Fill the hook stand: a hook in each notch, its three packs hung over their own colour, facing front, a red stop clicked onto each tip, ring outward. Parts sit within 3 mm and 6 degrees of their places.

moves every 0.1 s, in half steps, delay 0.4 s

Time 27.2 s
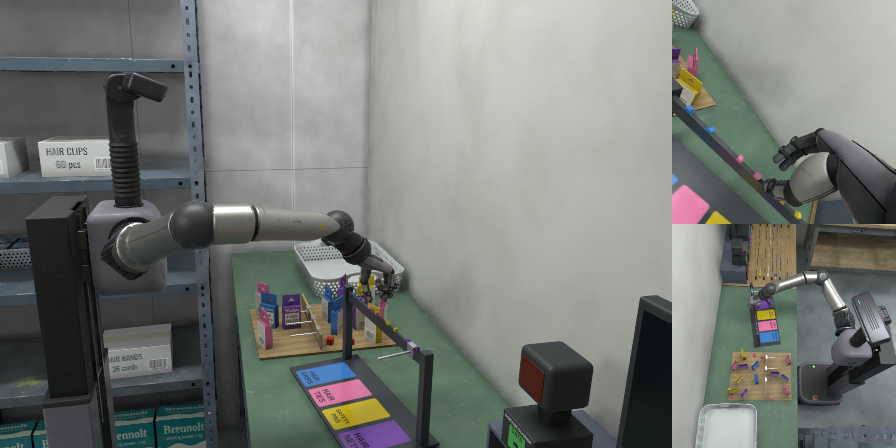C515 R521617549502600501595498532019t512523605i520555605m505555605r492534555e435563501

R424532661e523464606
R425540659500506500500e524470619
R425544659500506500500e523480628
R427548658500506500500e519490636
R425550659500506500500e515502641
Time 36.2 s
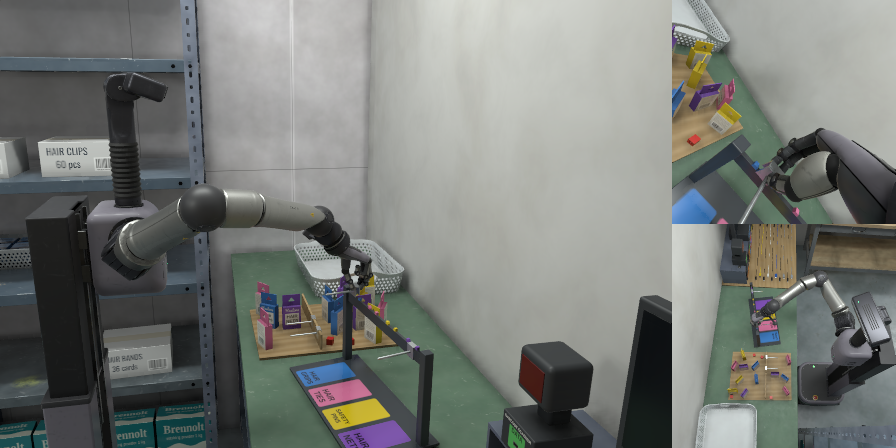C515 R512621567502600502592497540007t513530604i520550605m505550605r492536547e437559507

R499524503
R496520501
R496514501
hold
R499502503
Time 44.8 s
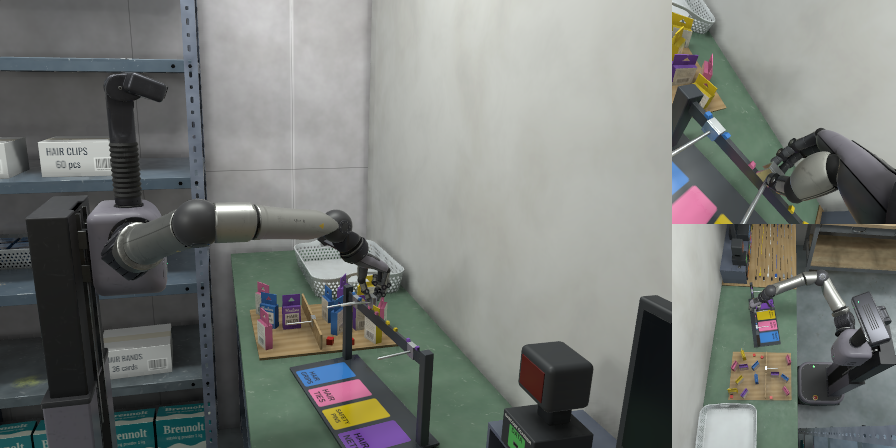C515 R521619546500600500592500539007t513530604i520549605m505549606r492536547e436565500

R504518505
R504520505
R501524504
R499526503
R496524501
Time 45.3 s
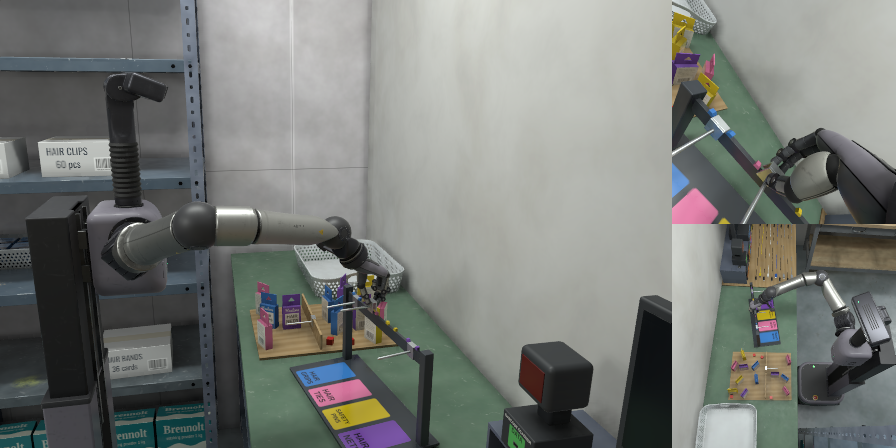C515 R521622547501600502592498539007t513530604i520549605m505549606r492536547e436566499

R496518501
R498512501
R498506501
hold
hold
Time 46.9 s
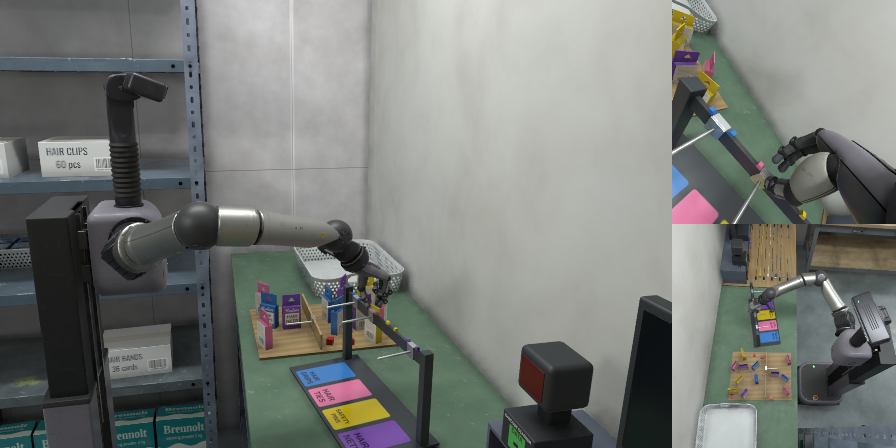C515 R522622547501600502592498539016t513525604i520554605m506553606r492536547e437566500

R418514651498510501500r500499503e512442581
R418532651498510501500e517450594
R421548647500510500500e522458607
R424568642501512502500e526472618
R426582637501512502500e531488627
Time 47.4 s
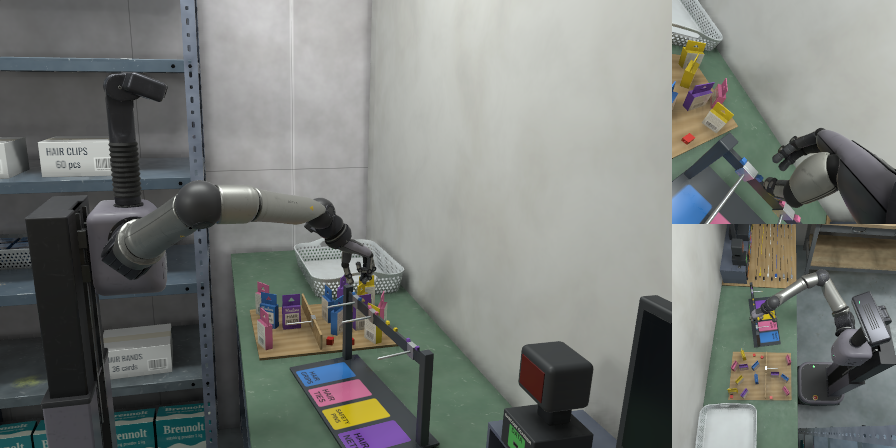C515 R511616567501600501593498536018t513525604i520555605m506555606r492534554e436557506

R427592633501512502500e532506631
R430598629500510500500e532522635
R435604621500510500500e530538631
R441608608
R456606579
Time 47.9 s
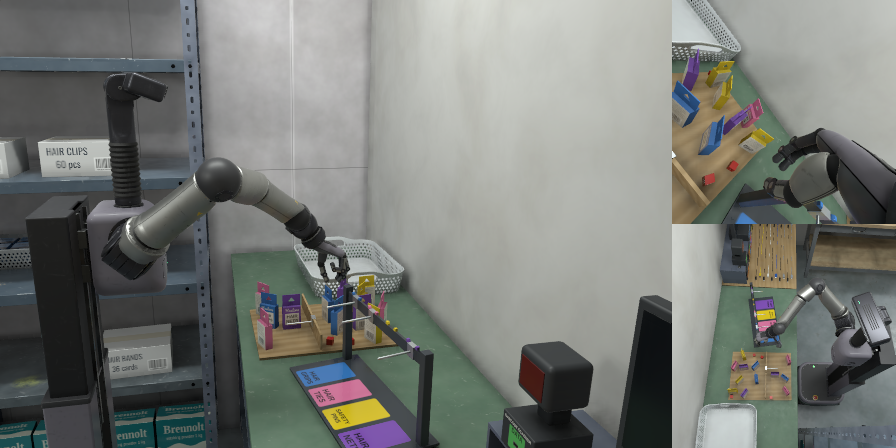C515 R495630598501600500596499528018t513524604i520555605m506555606r492534555e442550533

R471600551502502499500
R485580523
R493558509
R496536501
R498522501
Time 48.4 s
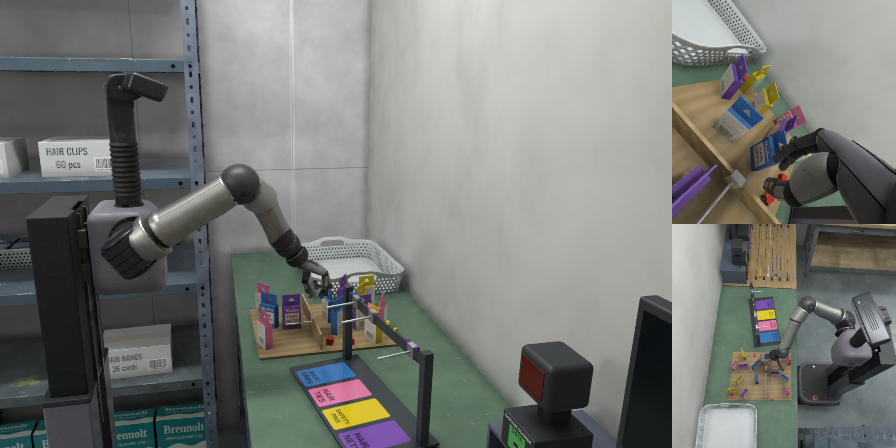C515 R485651618500600499597500524018t513524604i520555605m506555606r492534555e447559556

R498510501500500500500
R498506501
hold
hold
hold
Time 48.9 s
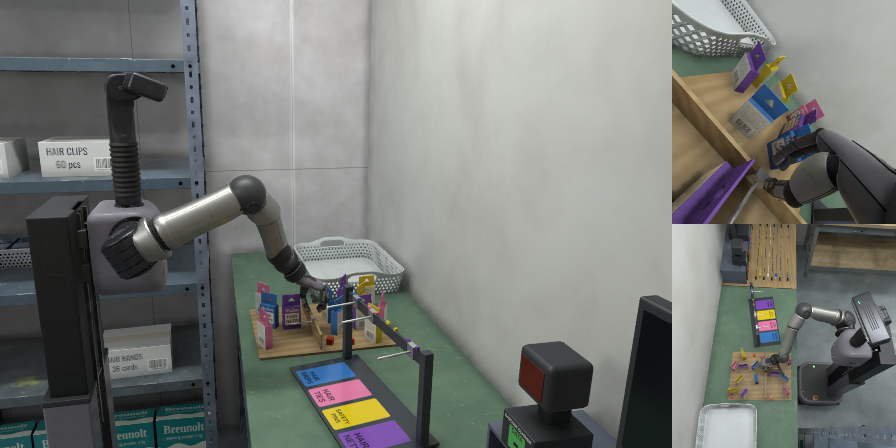C515 R484659619501600500597499523018t513524604i520555605m506555606r492534555e449564559

hold
hold
hold
R499498498
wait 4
R497514499
R497526499
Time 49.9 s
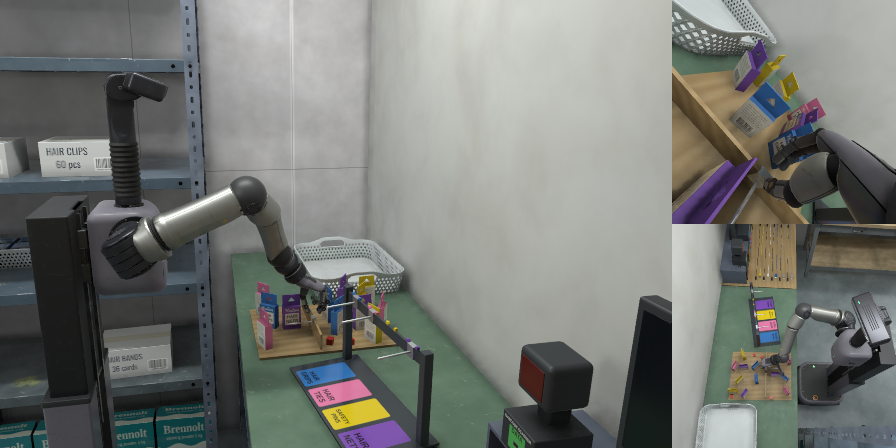C515 R484660619500600500597500523018t513524604i520555605m506555606r492534555e449564559

R496532499
R497526499
R498516501
hold
R498502501
hold
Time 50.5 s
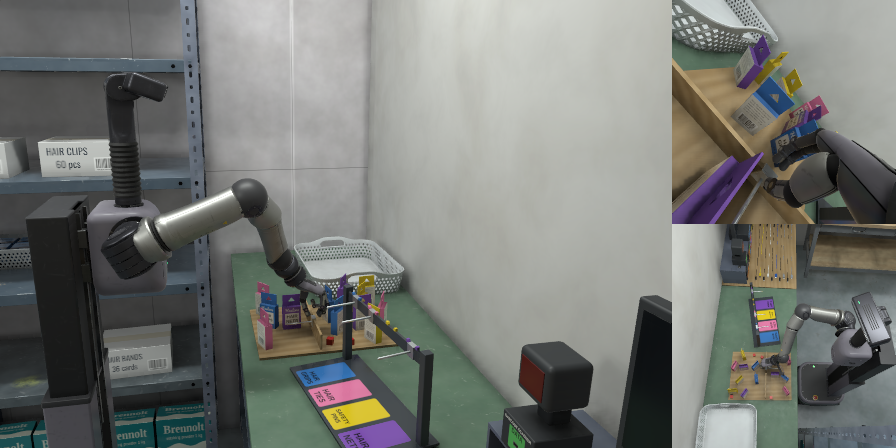C515 R484663618500600500597500523018t513524604i520555605m506555606r492534555e450566560

hold
Rt500504500i500495500m500494499
hold
Ri500495500m500494500
Rt500503500i500494500m499500500
Rt500503500i500499500
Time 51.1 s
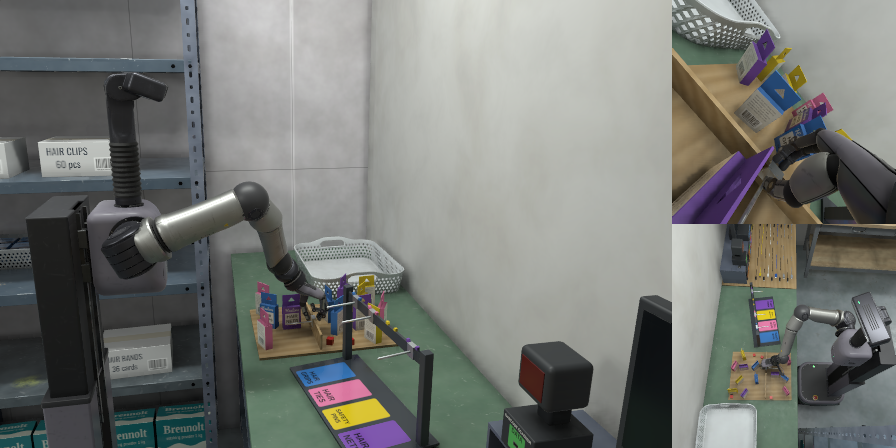C515 R484665618500600500597500523017t513525604i520554605m506554605r492534555e450568560

Rt500501500i499498499m500497499
Rt501506498i498496498m500495498r500500499
Rt501510496i498493497m500493497r500500497
R498490501t501511496
R496474501t501511496i499493498m500494498
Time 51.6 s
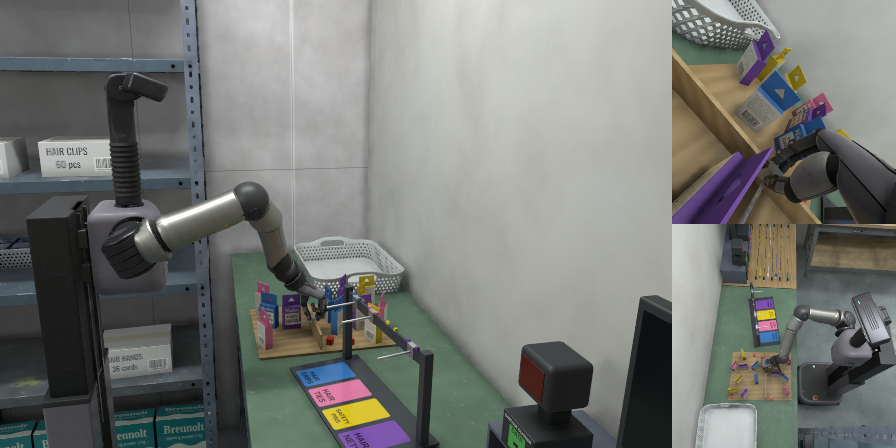C515 R484665618500600500597500523010t513528605i520550606m505551605r492534555e450568560

R497450499r500500498
R497428499m499494498r500500498e487456475
R503402490r500500498e479440459
R509372478e470426441
R520354456501498502500r500500498e464420417
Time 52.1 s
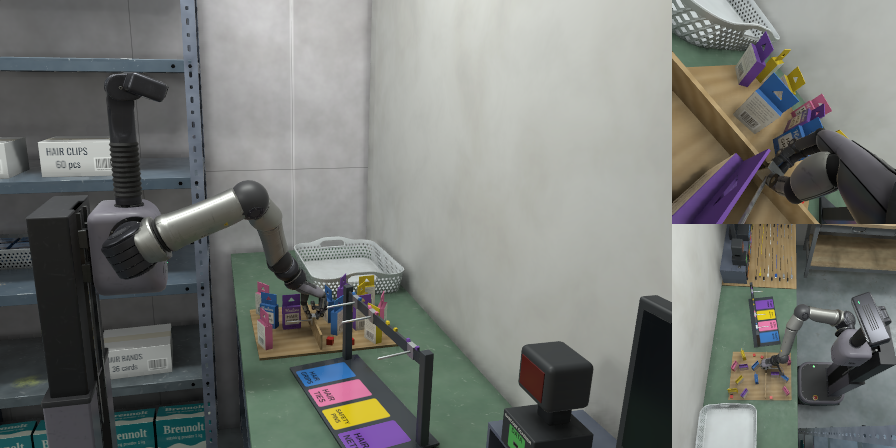C515 R484663618500600500597500523007t513530604i520549605m506549605r492534552e450567560

R531350432501496502500e462428395
R541362409501494502500e462444378
R553378387500492500500r500501499e465466368
R562398371500492500500e468486365
R566414359500492500500e471506366
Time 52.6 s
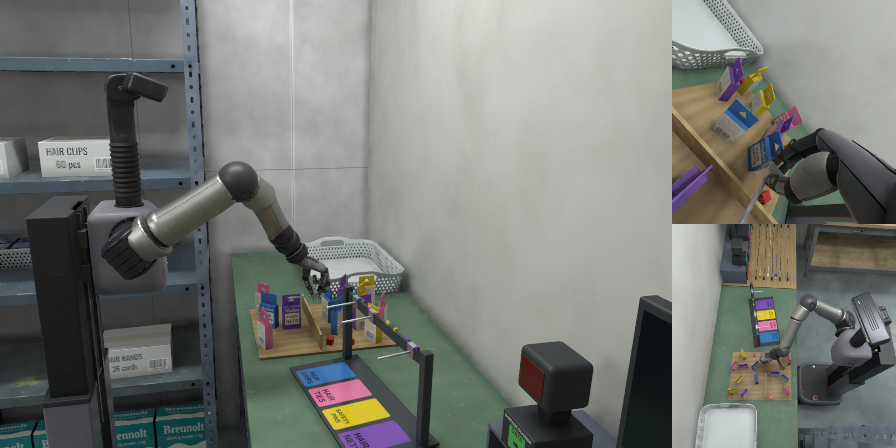C515 R487641614500600500597500524007t513529604i520549605m505549605r492534549e445555551

R570430353498492501500e471522372
R573442348498492501500r500501499e473536382
R574452346498490501500e477544394
R575462343e479550407
R575474341499492498500e484554421
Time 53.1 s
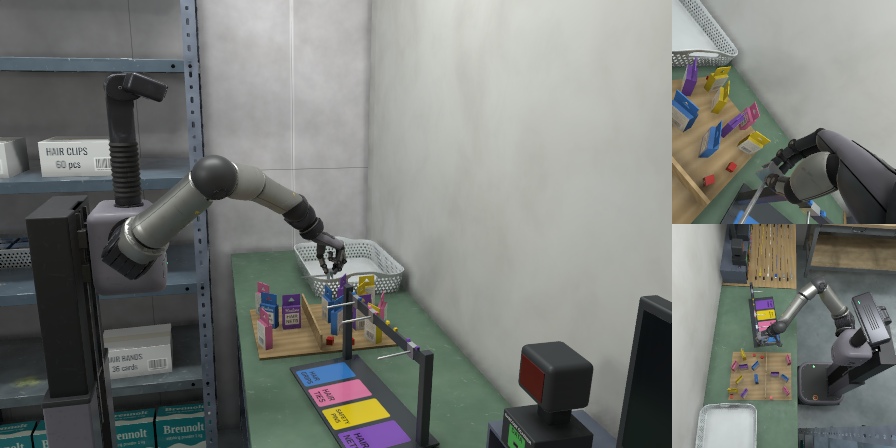C515 R498619590500600501596500528007t513529604i520549605m505549605r492535548e439548526

R577486341499492498500e491558435
R575496341497492499500e499558451
R575502343497492499500
R567514357498492501500
R557524380
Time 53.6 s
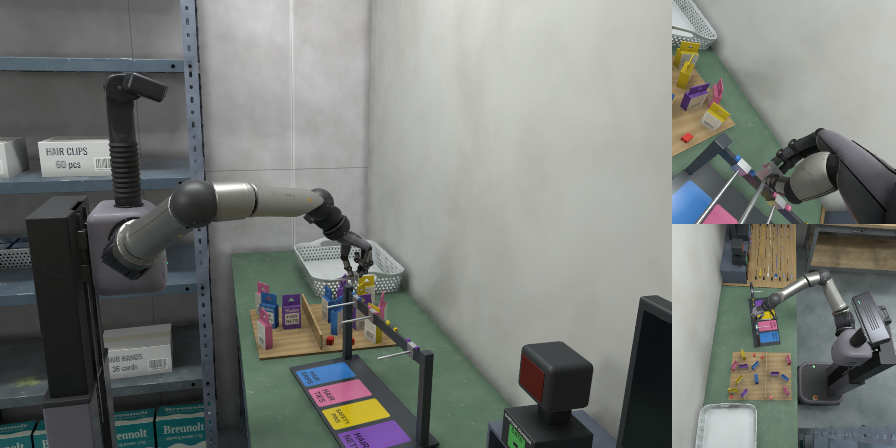C515 R513611559500600501594500534007t513529604i520549605m505549605r492536547e434557505

R541532413
R524534449
R510530475
R503522490
R499514498
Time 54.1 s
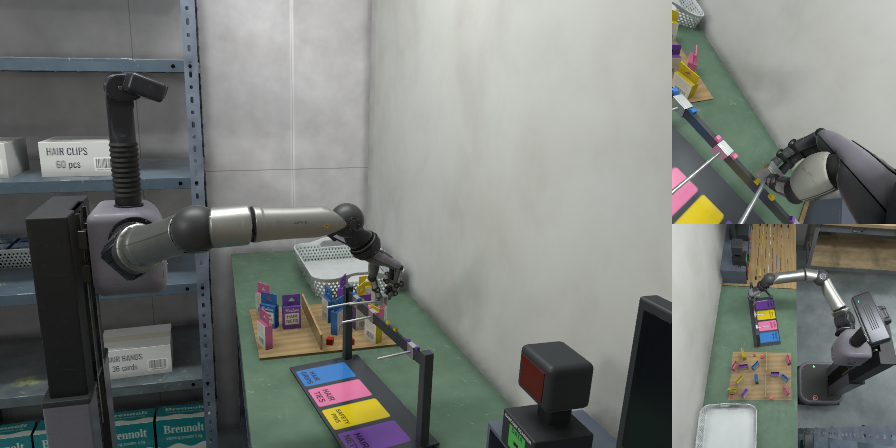C515 R527613530499600501592501538007t513529604i520549605m505549605r492536547e435567498

R498506501499500498500
hold
Rt500511497r499501500
hold
hold
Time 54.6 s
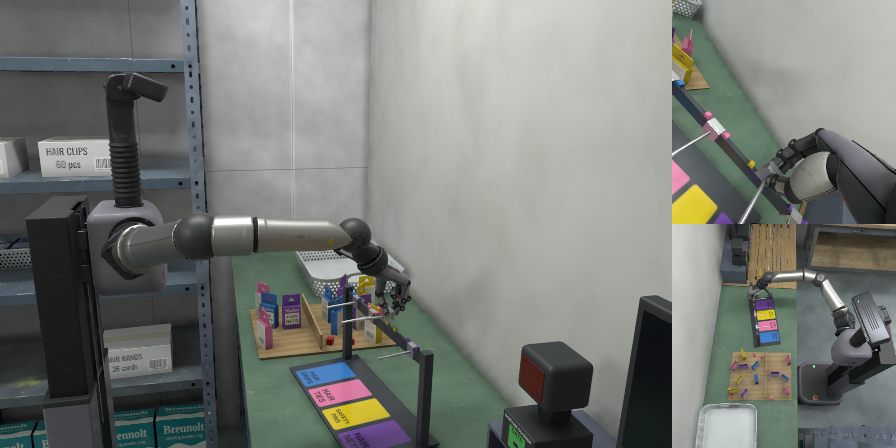C515 R530618525500600500592500539007t513529604i520549605m505549605r492536547e437571498

hold
hold
R497498503
hold
hold
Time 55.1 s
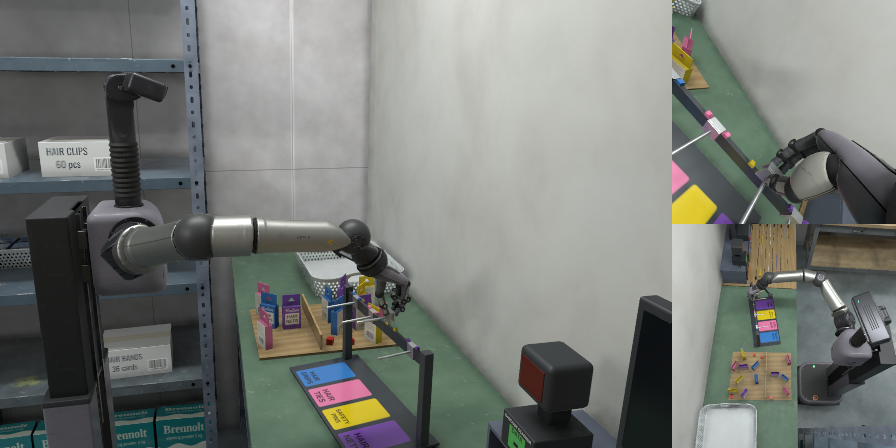C515 R530619525500600500592500539007t512529604i520549605m505549605r491536547e437571497

hold
R499504504500502500500
R501510508500504500500
R501516508
R500518506
R502516506
R504516505
R503518503
R501522504
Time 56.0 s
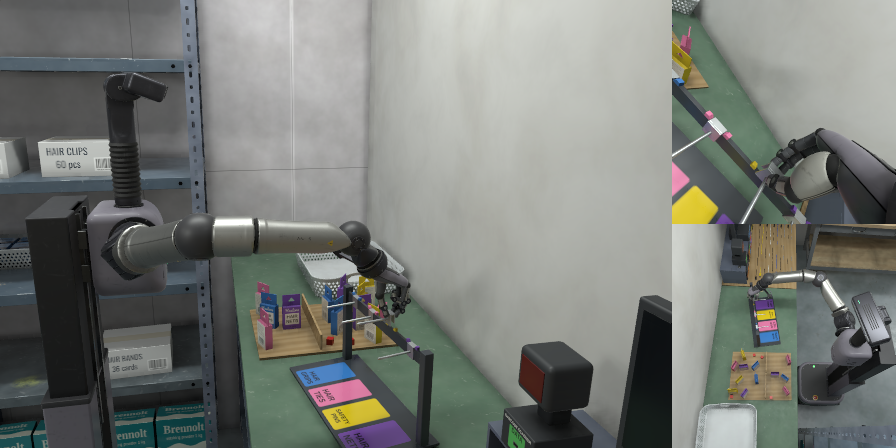C515 R530621526500600500593500537007t512529604i520549605m505549605r491536547e437571498

R499526503
R496526501i500495498
R498520501
R498512501
hold
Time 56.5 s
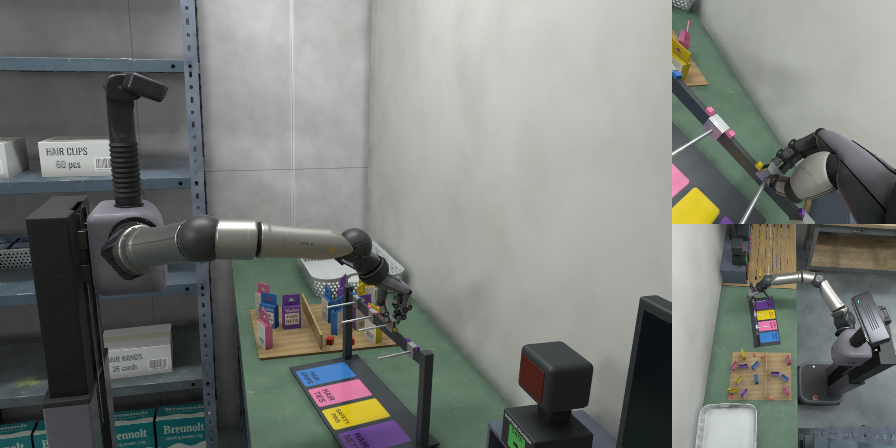C515 R531624526500600500593500537007t512529604i520549605m505549605r491536547e438572499

hold
hold
hold
Rt501506498i499498499m500497498
R499496503t500499500i500499500m500499500
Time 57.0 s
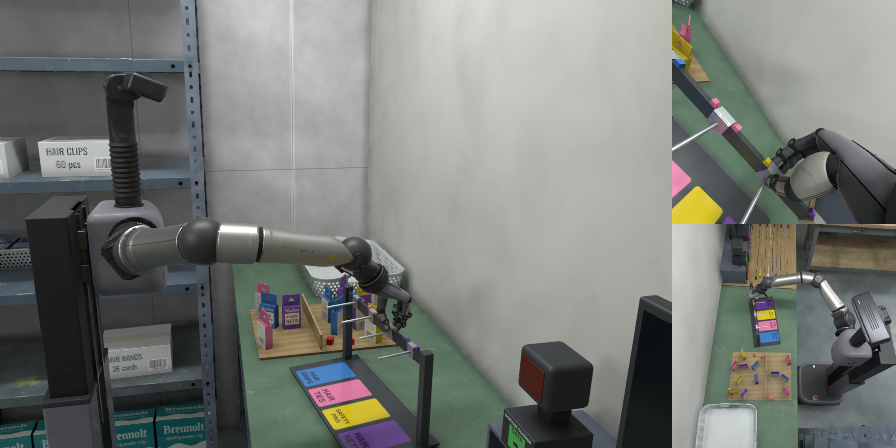C515 R531628526500600500593500537007t512529604i521548605m505549605r491536547e438573498

R499490503t500498500i500501500m500501500
R497482503t500498500i500503500m500503500
R494464506t500497500i500504500m500504500
R487452517500498500500t500497500i500504500m500504500e492488496
R468452548500492500500t500498500i500503500m500503500r500499503
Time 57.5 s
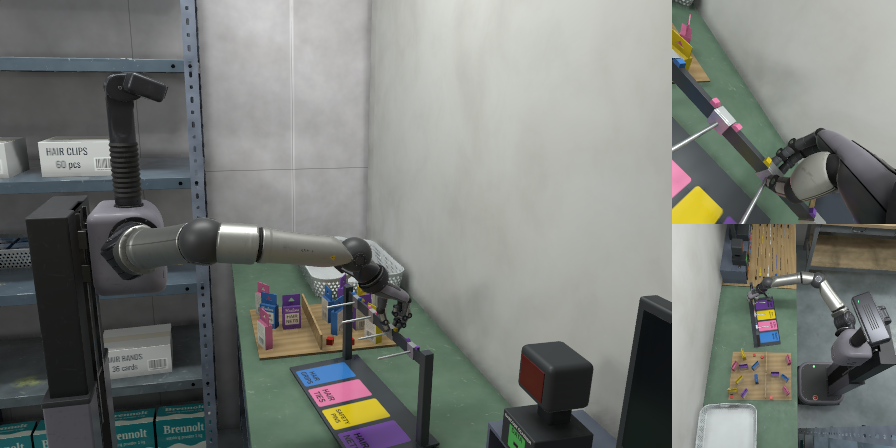C515 R531628526500600500593500537010t512527604i521549605m505550605r491536547e439573499

R447466583500482500500r501498505
R425478616500466500500t501500500r501498506
R411486636500450500500r500499505
R404490647500438500500e496492499
R401494650500432500500e507498508
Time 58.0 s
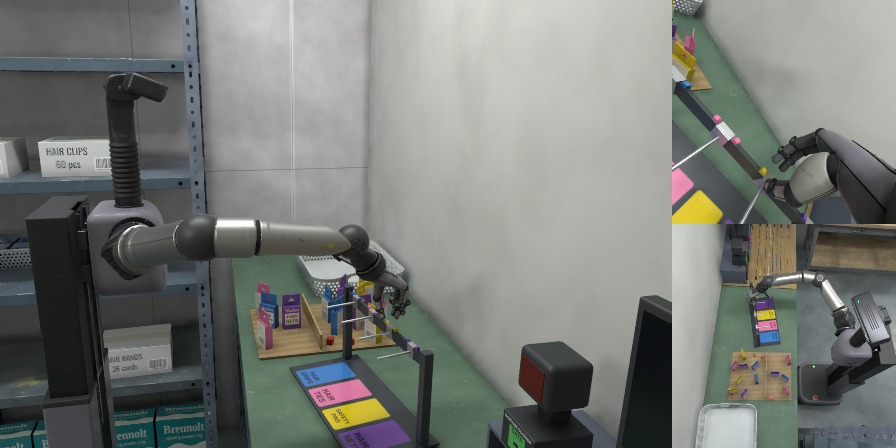C515 R527621532500600500591500540018t512524604i521554605m505554605r491535550e436570498

R402498652501430502500r500500501e518500519
R402504652501428502500e525500529
R402516652501428502500e533502539
R402530652501428502500e539504550
R403544650501430502500e547514560
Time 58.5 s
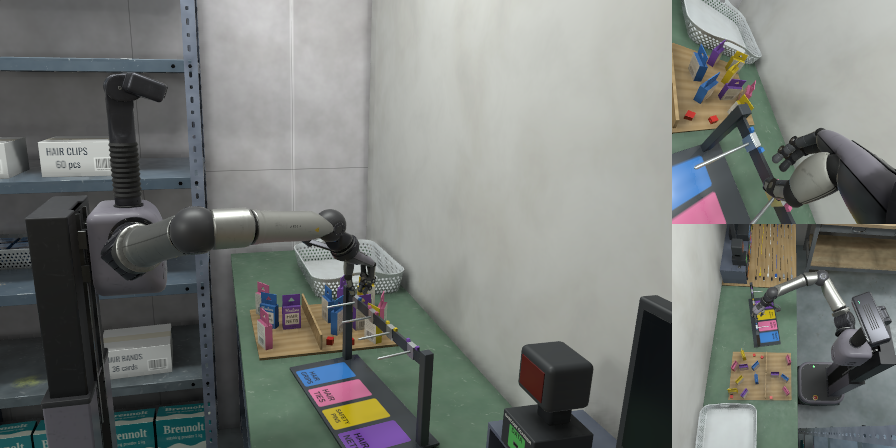C515 R511619557500600499572500569018t513524604i521554605m505555605r491534555e435568497

R406556646503430501500
R407562642503430501500
R409564641502430499500
R410564639502432499500
R412562634502438499500
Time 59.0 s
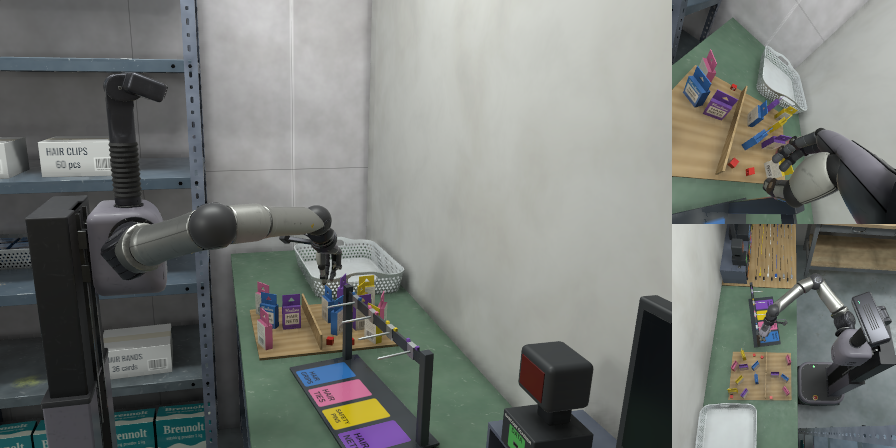C515 R491625590500600499526501596018t513524604i521554605m505555605r491534555e444569509

R421556618501454502500e535540598
R435548598500470500500
R454540568500484500500
R470534541
R485526518
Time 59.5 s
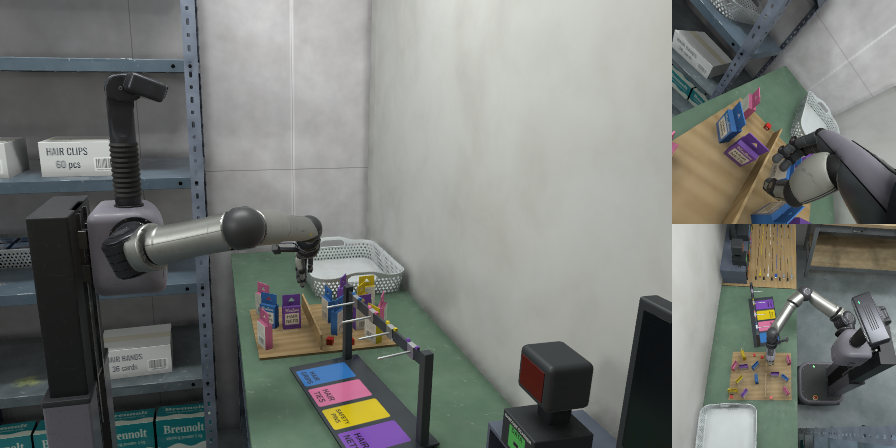C515 R474638617500600499482501598018t513524604i521554605m505555605r491534555e454575528

R494518506
hold
R498504501
hold
hold
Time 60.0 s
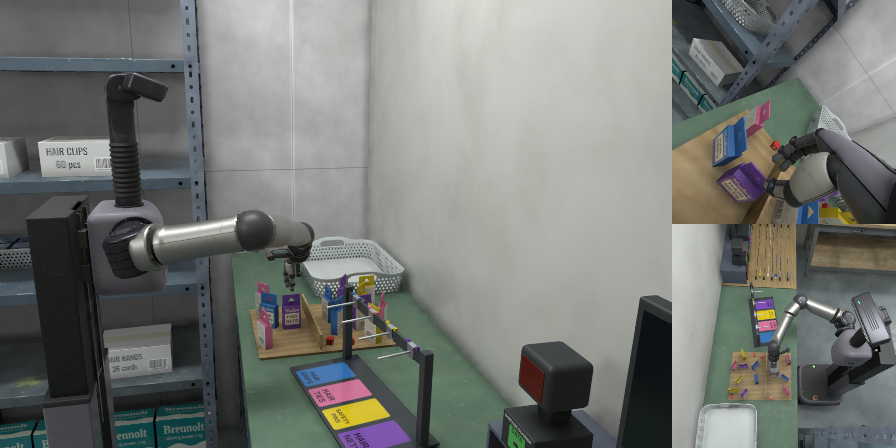C515 R468645626500600499475501597018t513524604i521554605m505555605r491534555e456579536

hold
R498500501
hold
R498502501
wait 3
R500512500i499500500
R499524498502500499500t500505499i499498499m500498499
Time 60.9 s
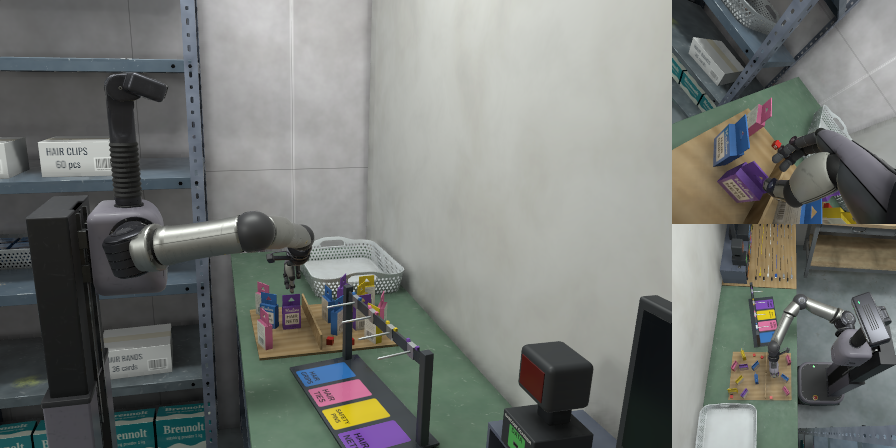C515 R468646626500600499475500597018t513524604i521554605m505555605r491534555e456579537

R499528498t500502500i500498500m500498500
R499524498t500504499i500498500m500498500
R498516501t501507498i499497499m500497499r500500498
Rt500501500i499500500m500499500r500499500
Rt500503499i500499499m500498499r500500499
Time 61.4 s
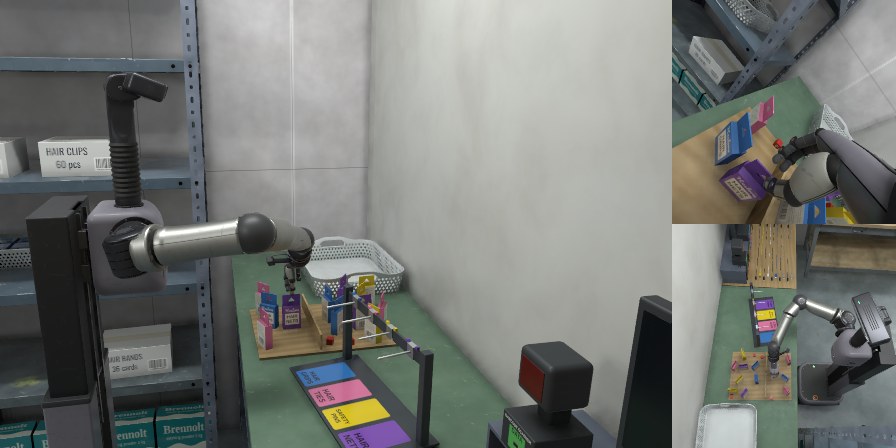C515 R468648626500600500475500597015t513526604i520553605m505554605r491534555e456580537

Rt500498501i501501501m500501501r500500501
Rt500496501
hold
Rt500502501i500495500m500495500
R498498501
Rt500505500i500495500m500495500
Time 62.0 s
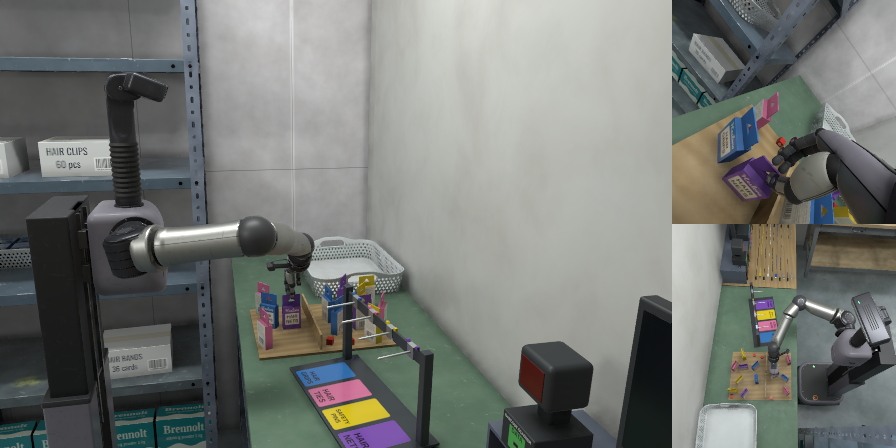C515 R468651625500600500475500597010t513530603i520552605m505552605r491534555e456582537

Rt500505500i500495500m500495500
Rt499505500i500495500m500495500
Rt499505500i500495500m500496500
R499490498t500503499i499498499m500499499
R500474494t501508497i499497498m500497498r500500498
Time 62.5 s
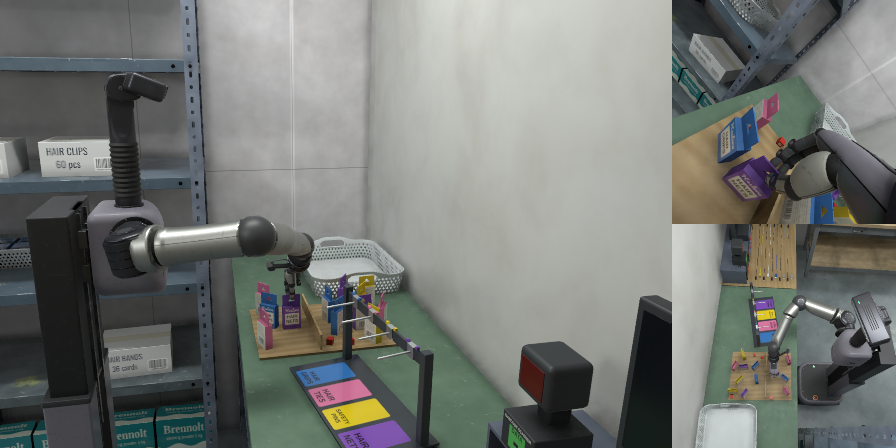C515 R468651625500600500475500597005t513530605i520548605m505547605r491534555e456582537

R504462469500502500500i499497498
R508458433500508500500t501511497i499497499m500494498r500500498
R515460393500518500500r500500498e473472397
R520468361500532500500e457472369
R523472345500542500500i500498499r500500498e441476355
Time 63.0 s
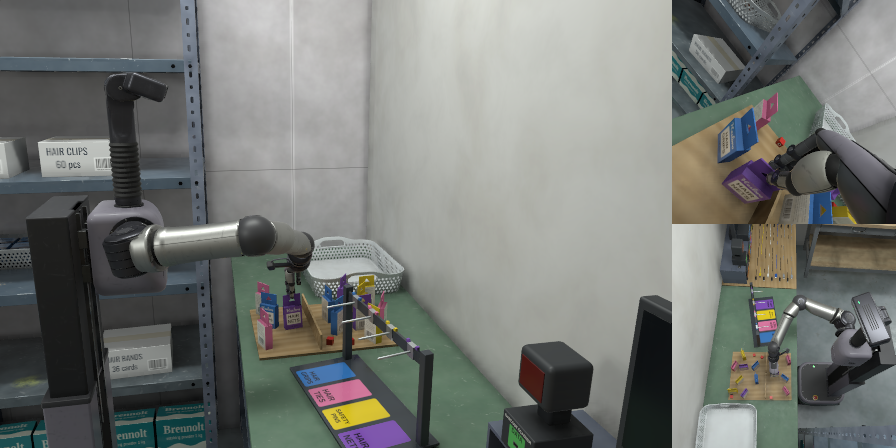C515 R468650625500600500475500597000t512532605i520543606m505545606r491534555e456581536

R522476337498550501500e426480354
R524476336498554501500t502510496r500500498e414490361
R526476337498556501500
R531476338500556500500
R535476338500556500500r500501498
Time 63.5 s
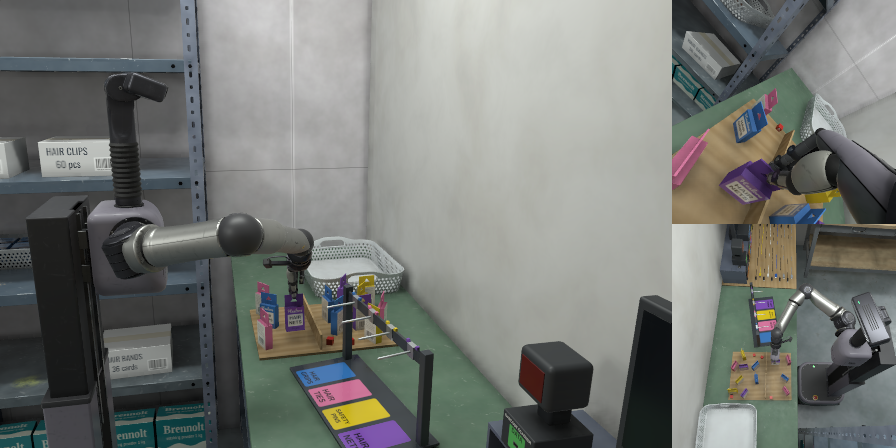C515 R472643604500600501490500599000t512533605i520542606m506544606r491534552e450576516

R542478340498556501500
R547478341499556503500
R554478342499558503500
R560478342498558501500
R565480345498558501500
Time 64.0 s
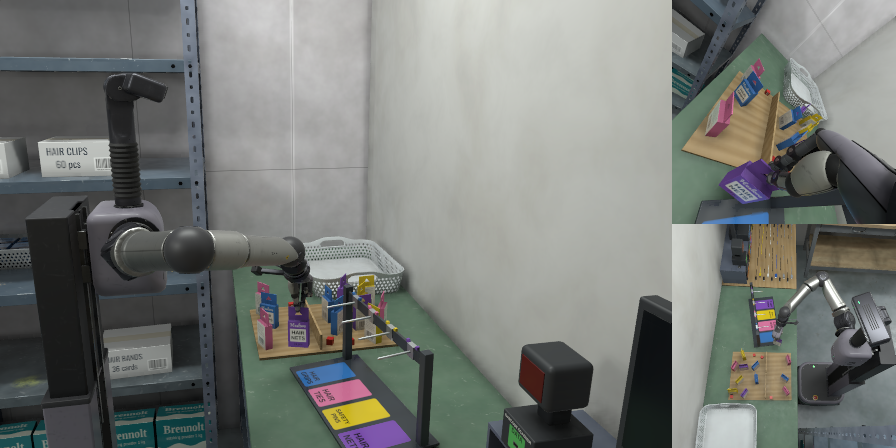C515 R478638571501600501527499596000t513532605i520542605m506543606r491534549e431576490

R570480345498558501500
R575478348498558501500
R577478347498558501500
R578478351498554501500
R577478355497548499500
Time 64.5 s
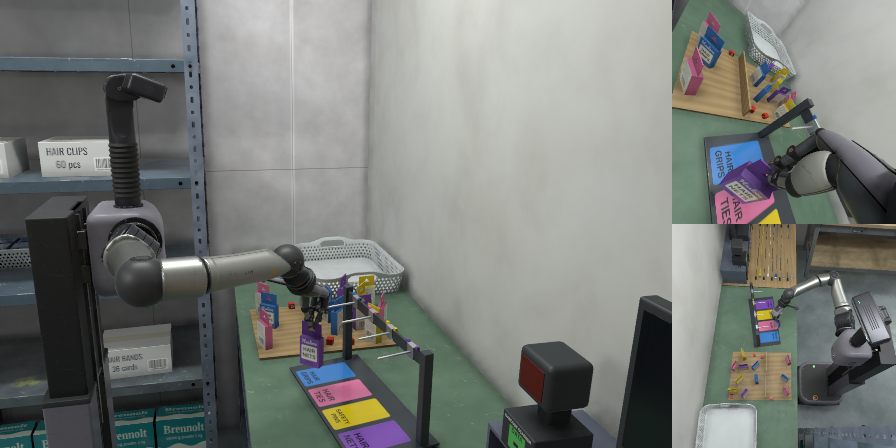C515 R490633537500600501565499576000t513532605i520542605m506543606r491535548e413588477

R577480372497538499500
R578484398497528499500t503511497i500499500m499495497r500501500e549466525
R571488432e556464531
R560494466497508499500
R543498489
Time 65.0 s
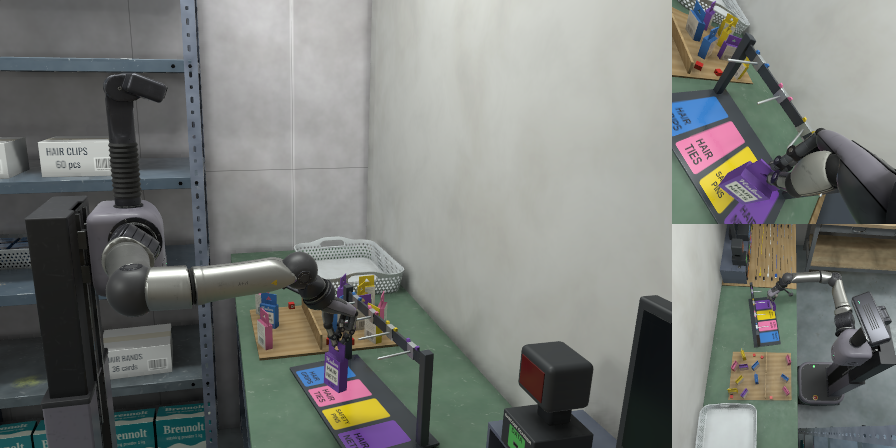C515 R505630507500600501588500548000t513532605i520542605m506543606r491535548e414587477

R528498501
R515498505i498496499
hold
hold
hold
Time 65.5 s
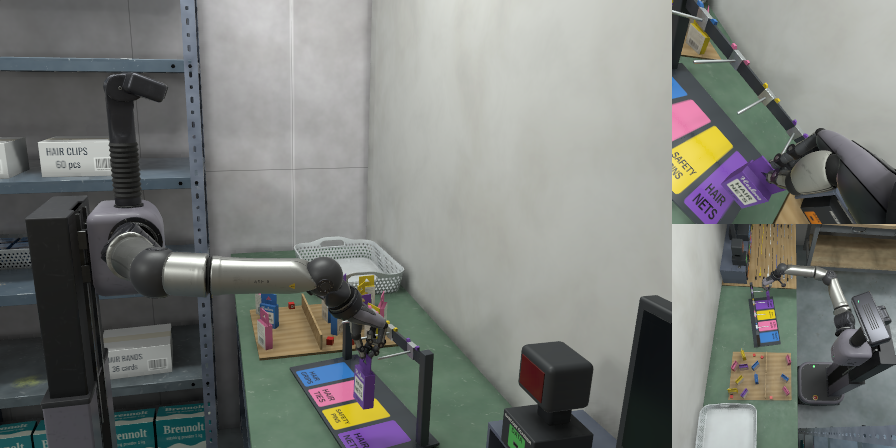C515 R517629496500600501592500539000t514533605i521544606m505543605r491536548e423582483

hold
R499498503
hold
R499496503
hold
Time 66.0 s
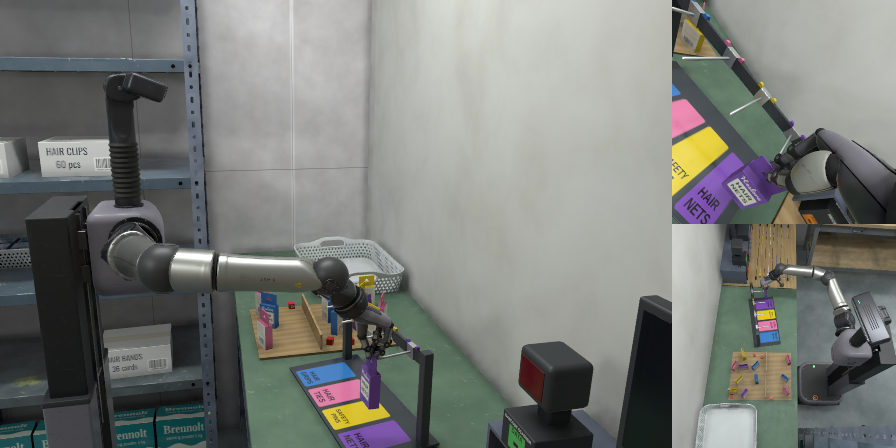C515 R519629496500600500592500539000t514533605i520544606m505543605r491536548e424581483

R499496503t500510496m500496498
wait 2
R504498505509492497500
R509496507517484494500
R516496509515484495500
R523496511
R536496517
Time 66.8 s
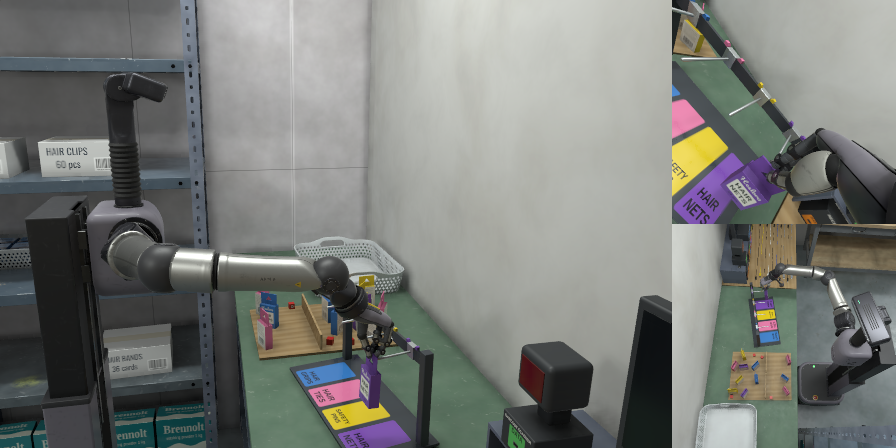C515 R519628496500600501592499540000t513533605i520544606m506543605r491536548e424581484

R544496522502498499500
R549498525
R547498524
R537500519
R524500513
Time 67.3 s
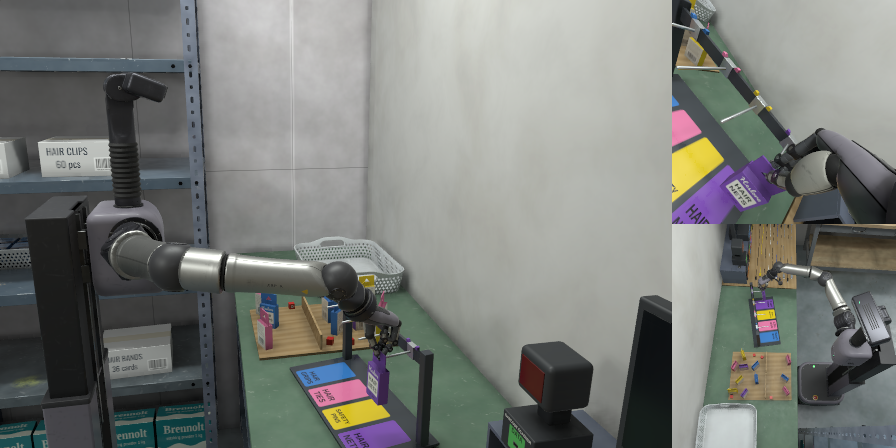C515 R523628498502600508589495546000t513533605i520544606m506543605r491536548e428581486

R512500509
hold
hold
hold
hold
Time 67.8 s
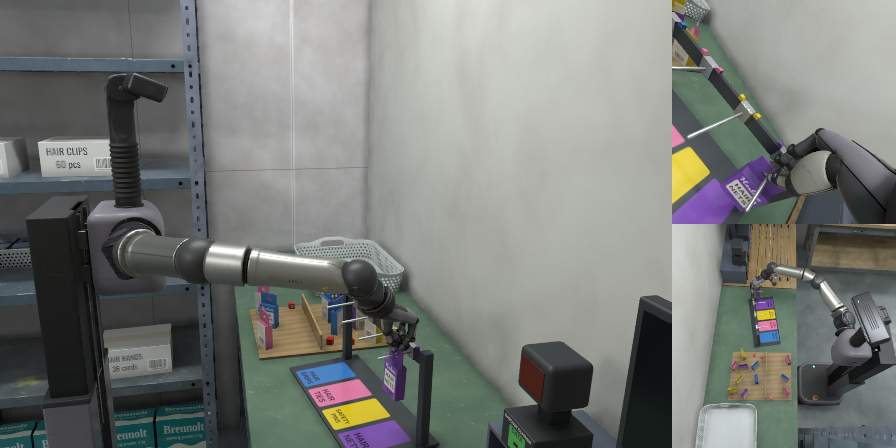C515 R532628502502600508589494546000t513533605i520544606m506543605r491536548e437581495

Rt500505499i500498499m500498499
R496496499501502496500t500501500i500501500m500499500
R493494498501512478500t500499500m500502500
R489494500504520458500t500498500i500503501m500503500
R489494504514518440500t500496499i500503500m500504499
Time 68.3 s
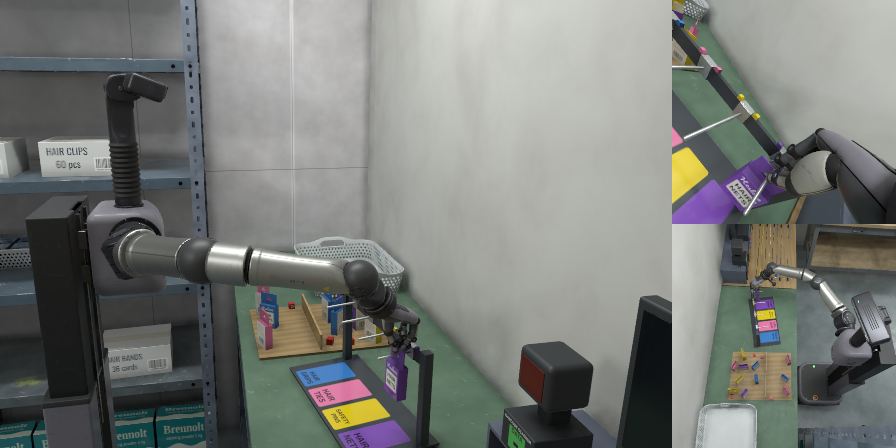C515 R532628502502600508589494546000t513533605i520544606m506543605r491536548e438581495

R492492507522510432500t500492500i499509500m500508500r500499502
R501492508521504446500t500495500i499508500r500499504
R512494509515502465500i500507499r500499505
R519496510i500501499r500499504
R519498512504500492500t499500500i500498499m499500500r500499503
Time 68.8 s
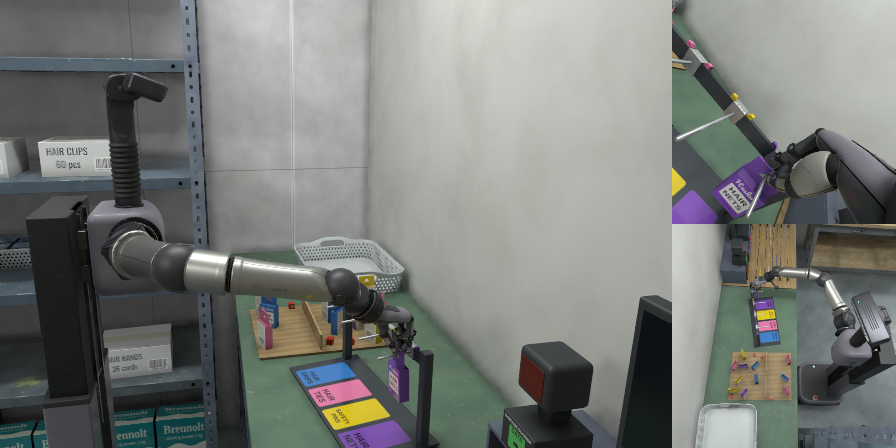C515 R532628502525596511588473538005t513530605i520548607m506547605r491536548e429582487

R516498509
R511498507r500500501
R506498504r500500501
R503496503
hold
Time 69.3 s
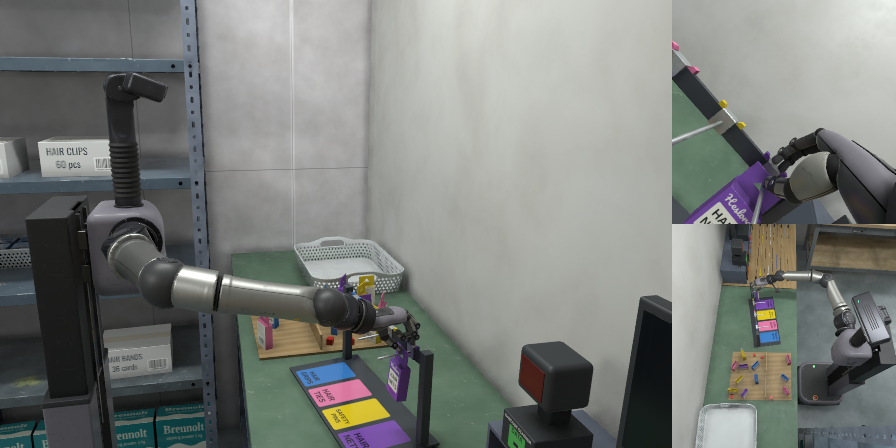C515 R535627504544588518581452534015t513526605i519553606m505553606r491534554e424588483

hold
hold
hold
hold
hold
